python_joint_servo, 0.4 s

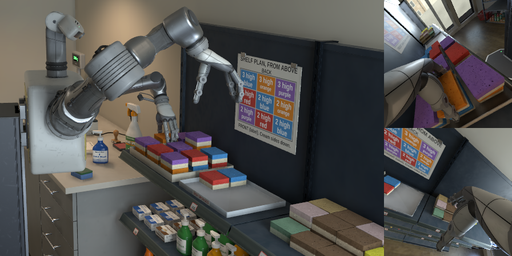R joints 143 102 -106 139 98 -77 64, 466 -312 417, 0 0 -100, 100 0 0, 104, tips 9 -10 133, 25 112 135, 7 113 135, -11 113 131. L joints 21 72 -8 92 108 -88 -65, 537 504 77, 0 0 -100, -17 99 0, 101, tips 9 8 134, 25 -111 135, 6 -108 135, -11 -108 131. Torso joints 919. Base. Camera -84 -1800 733, 30 92 -25, 95 -30 3
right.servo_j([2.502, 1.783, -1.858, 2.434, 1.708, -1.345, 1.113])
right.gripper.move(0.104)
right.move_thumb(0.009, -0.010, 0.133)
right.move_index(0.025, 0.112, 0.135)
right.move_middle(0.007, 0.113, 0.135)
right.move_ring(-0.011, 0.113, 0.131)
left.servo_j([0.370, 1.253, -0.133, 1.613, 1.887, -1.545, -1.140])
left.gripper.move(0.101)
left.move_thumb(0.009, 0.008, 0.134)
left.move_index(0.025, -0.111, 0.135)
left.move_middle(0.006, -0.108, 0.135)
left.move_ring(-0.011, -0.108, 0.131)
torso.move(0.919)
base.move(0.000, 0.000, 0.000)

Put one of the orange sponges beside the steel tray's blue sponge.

right.servo_j([2.499, 1.784, -1.860, 2.436, 1.704, -1.342, 1.114])
left.servo_j([0.466, 1.324, -0.116, 1.647, 1.971, -1.605, -1.035])
left.gripper.move(0.083)
left.move_thumb(0.008, 0.000, 0.136)
left.move_index(0.025, -0.105, 0.136)
left.move_middle(0.006, -0.105, 0.135)
left.move_ring(-0.011, -0.105, 0.132)
torso.move(0.920)
